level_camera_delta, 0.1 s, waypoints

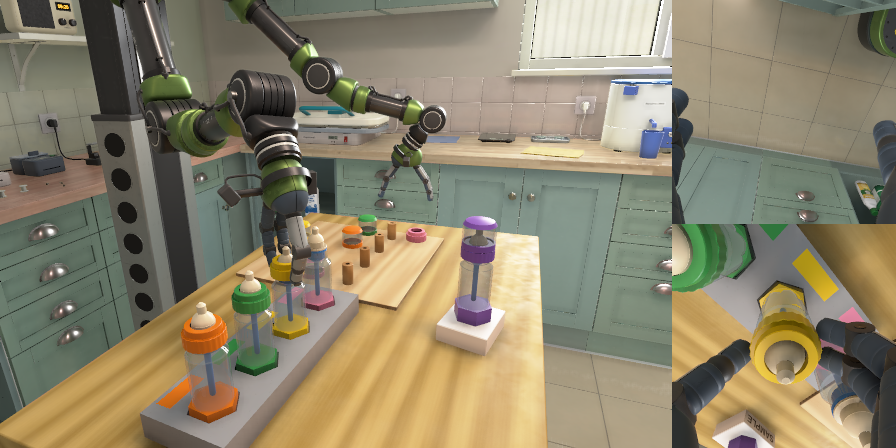R -75 264 577, -1 100 2, -45 -2 89, 45, tips 0 -31 145, 12 31 146, -12 31 147. L 203 366 1300, 0 100 0, -96 0 26, 126, tips 0 75 145, 12 -74 147, -12 -74 147. Base. Camera 1262, -1 33 94, 100 2 0

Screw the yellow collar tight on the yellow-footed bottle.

R500500500500499500495t500503500i500496500m500496500 L500500501500500500500 B500500500
